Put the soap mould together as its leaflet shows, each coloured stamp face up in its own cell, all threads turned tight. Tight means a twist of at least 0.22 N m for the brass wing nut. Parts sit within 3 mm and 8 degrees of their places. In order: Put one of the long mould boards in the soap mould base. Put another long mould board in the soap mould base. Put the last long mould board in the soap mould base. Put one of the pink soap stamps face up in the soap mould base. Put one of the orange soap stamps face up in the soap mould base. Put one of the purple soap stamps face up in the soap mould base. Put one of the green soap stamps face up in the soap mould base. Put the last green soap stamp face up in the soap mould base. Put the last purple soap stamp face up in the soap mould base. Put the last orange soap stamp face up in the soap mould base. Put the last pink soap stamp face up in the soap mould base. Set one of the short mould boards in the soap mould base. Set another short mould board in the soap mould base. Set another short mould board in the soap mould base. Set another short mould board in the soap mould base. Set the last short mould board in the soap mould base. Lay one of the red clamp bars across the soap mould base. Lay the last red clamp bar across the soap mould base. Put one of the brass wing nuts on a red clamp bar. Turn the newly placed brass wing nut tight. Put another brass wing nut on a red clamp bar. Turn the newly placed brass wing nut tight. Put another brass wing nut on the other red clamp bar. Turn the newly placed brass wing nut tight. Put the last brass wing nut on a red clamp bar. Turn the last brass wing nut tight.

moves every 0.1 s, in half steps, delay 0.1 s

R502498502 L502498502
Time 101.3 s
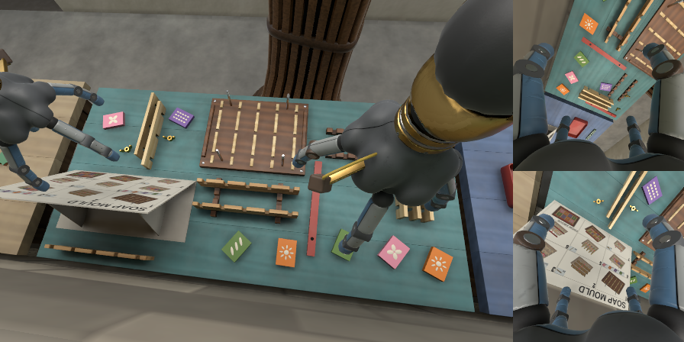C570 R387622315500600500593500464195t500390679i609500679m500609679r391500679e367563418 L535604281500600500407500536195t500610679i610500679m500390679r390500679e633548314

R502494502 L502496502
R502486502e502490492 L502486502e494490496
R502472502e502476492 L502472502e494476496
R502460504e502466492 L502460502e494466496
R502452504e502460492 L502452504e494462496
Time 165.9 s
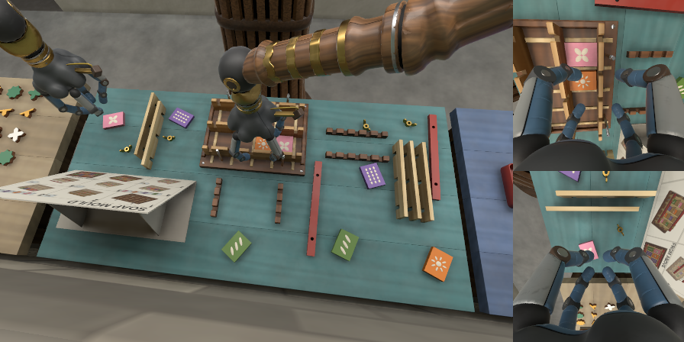C570 R369654362500600499422500438030t500475678i525500679m500525679r475500679e319545445 L491669331510599491561487422089t500554679i554500679m500445679r446500679e570544316

hold
L504488502t500495500i494500500m500506500r506500500
L510478500500498502500t500489500i489500500m500511500r512500500
L530476496t500488500i488500500m500512500r512500500
L554480491500496502500t500488500i488500500m500512500r513500500
L582486485502494502500t500488500i488500500m500512500r513500500e576472521
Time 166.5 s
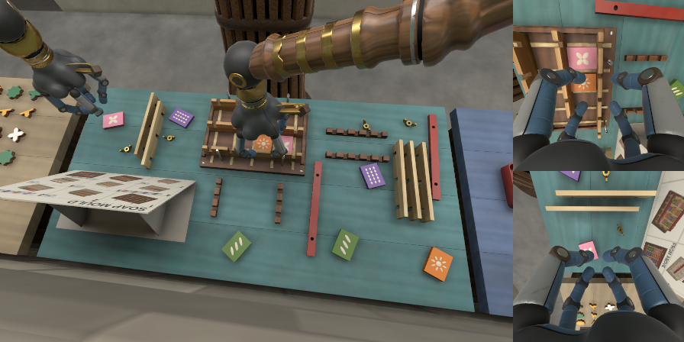C570 R369654362500600499422500438030t500475678i525500679m500525679r475500679e319545445 L495665330509599492562488423068t500543679i544500679m500456679r456500679e574541317

L602492478502492502500t500488500i488500500m500513500r513500500e596470531
L614494476502488504500t500488500i487500500m500513500r513500500e605468540
L620496476502486504500t500488500i487500500m500513500r513500500
L622498476502486504500t500499500i497500499m500503499r503500499
L622500476504486506500t500496498i493500497m500508497r508500497e601476565
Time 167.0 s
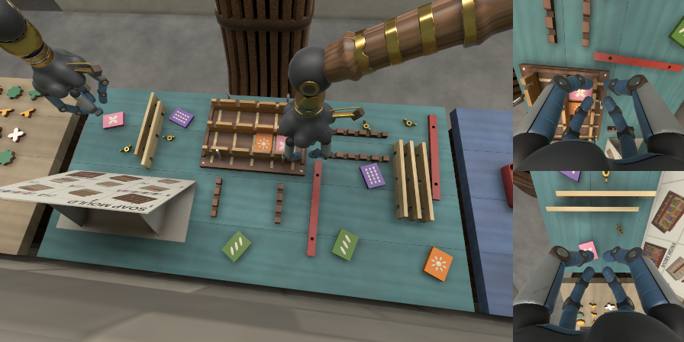C570 R369654362500600499422500438030t500475678i525500679m500525679r475500679e319545445 L524663324506600494570491429031t500525679i526500679m500474680r475500680e601532327

L622500474504486506500t500496500i495500500m500505500r504500500e591470567
L622502474502484504500t500496499i496500499m500505499r505500499e581476567
L622510474502484504500t500497499i496500498m500504498r505500498e575484567
L618522476502486504500t500501500i501500500m501500500r501500500e567502563
L606540478502488504500t500498500i497500499m500503499r503500499e567542563
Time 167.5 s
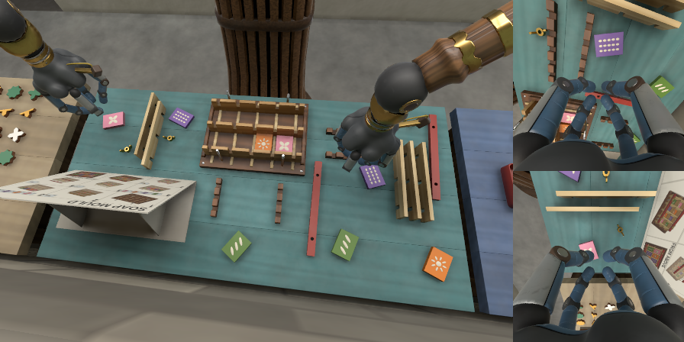C570 R369654362500600499422500438030t500475678i525500679m500525679r475500679e319545445 L558665317502600498580497440021t500521677i520500677m500480677r481500677e627525346

L588558483502490502500t500497499i496500499m500504499r503500499e563582561
L560566489502492502500t500501501i502500501m500498501r498500501e545594545
L534562493500494500500t500499500i499500500m500501500r502500500e518572522
L514548498t500501501i502500502m500497502r497500502
L502530500498498500500t500499499i499500499m500502499r502500499
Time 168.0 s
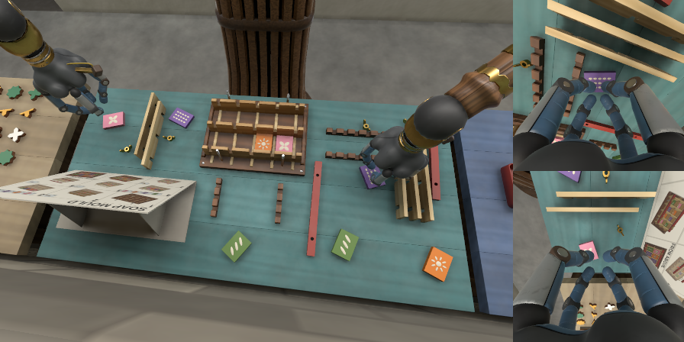C570 R369654362500600499422500438030t500475678i525500679m500525679r475500679e319545445 L576681313500600501584501446020t500520678i520500677m500481678r482500678e641543360

L498512502t500501501i501500501m500498501r497500501
L500502502m500499501
hold
hold
hold
hold
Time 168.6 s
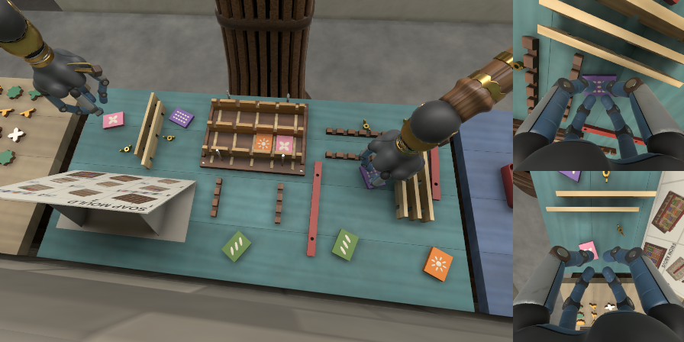C570 R369654362500600499422500438030t500475678i525500679m500525679r475500679e319545445 L576684313499600500585501447022t500521679i521500679m500479679r479500679e641547360

hold
L500498502
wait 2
L500506500e498512498
L500512500e500530504
L500518502500500498500e502538508
L500520502e500536506
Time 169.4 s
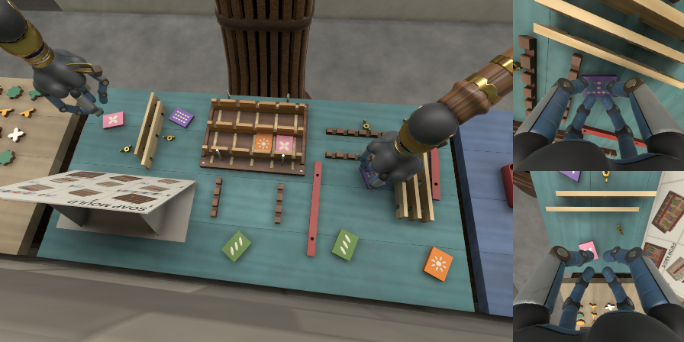C570 R369654362500600499422500438030t500475678i525500679m500525679r475500679e319545445 L575686312500600500585500447022t500521679i521500679m500479679r479500679e641549361

L498516502e498526502
L500510500e496516498
hold
L500508500500502500500
L498508500500508500500m499499501
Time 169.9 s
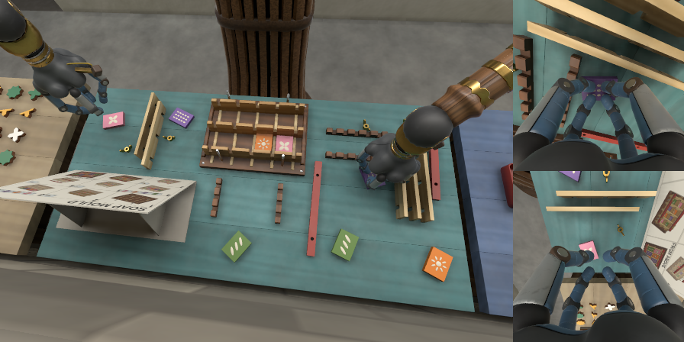C570 R369654362500600499422500438030t500475678i525500679m500525679r475500679e319545445 L575688312501600500585499447020t500520678i521500678m500480678r480500678e641554362

L494508498500514500500i500500501m499498501
L490508496500520500500
L488508496500522502500r498499501
L488508498500524502500
L490508498500524500500m499497501
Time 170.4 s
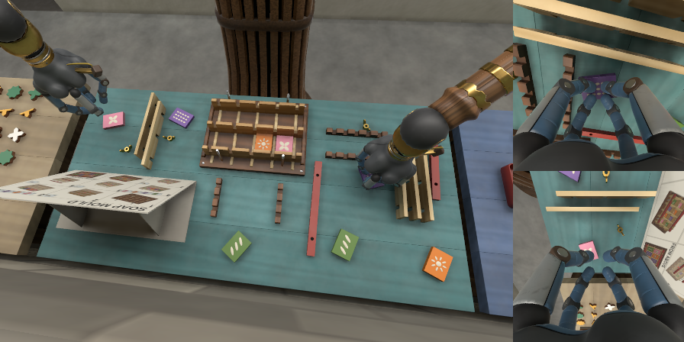C570 R369654362500600499422500438030t500475678i525500679m500525679r475500679e319545445 L573688311501600500575500434019t500520678i519500678m500481678r481500678e640553359

L492508498500518500500m499496502r497499502
L494508498500514502500t500502501i502501501
Li503501501r496500502
L500506502t500502502m499496502
L500498504i503501502
